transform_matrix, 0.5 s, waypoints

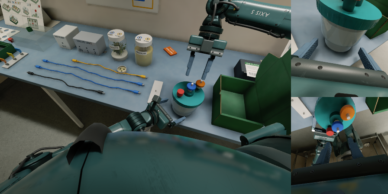R 379 -305 1076, -41 32 -85, -62 -79 0, 46. L 362 -243 890, 23 -90 -38, -97 -25 1, 110. Base. Head -18 54. Camera 99 -22 1415, 56 -18 -80, -31 -95 0
right matrix: 0.670 -0.618 -0.411 0.379 -0.528 -0.786 0.322 -0.305 -0.522 0.001 -0.853 1.076; gripper: 0.046
left matrix: 0.102 -0.968 0.231 0.362 -0.364 -0.252 -0.897 -0.243 0.926 0.007 -0.378 0.890; gripper: 0.110
base: 0.000 0.000 0.000
head: -0.314 0.935

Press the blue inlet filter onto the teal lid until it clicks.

right matrix: 0.666 -0.620 -0.415 0.379 -0.528 -0.785 0.324 -0.306 -0.527 0.004 -0.850 1.102; gripper: 0.110
left matrix: 0.101 -0.968 0.229 0.354 -0.362 -0.250 -0.898 -0.174 0.927 0.008 -0.376 0.940
